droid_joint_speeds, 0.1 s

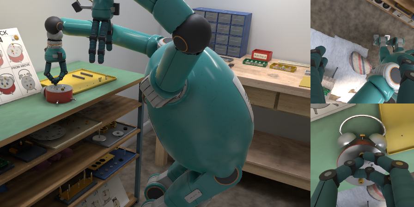R joints 121 51 -67 87 97 -100 -166, 558 -88 75, 0 0 -100, -64 -77 0, 0, tips 0 -5 143, 12 9 143, -12 -10 127. L joints 78 145 -8 107 -31 115 -63, 248 363 327, 0 0 -100, 0 -100 0, 126, tips 0 75 145, 12 -74 147, -12 -74 147. Torso joints 327. Base. Camera 14 1334 559, 8 -93 -36, -99 -11 6

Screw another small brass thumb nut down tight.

[-0.01, -0.06, -0.02, -0.05, -0.04, 0.04, 0.43, 1.00, 0.000, 0.000, 0.000, 0.000, 0.000, 0.000, 0.000, 0.000, 0.000, -0.01, -0.01, 0.00, 0.00, -0.01, 0.00, 0.00, 0.00, 0.000, 0.000, 0.000, 0.000, 0.000, 0.000, 0.000, 0.000, 0.000, 0.000, 0.000, 0.000, 0.00]
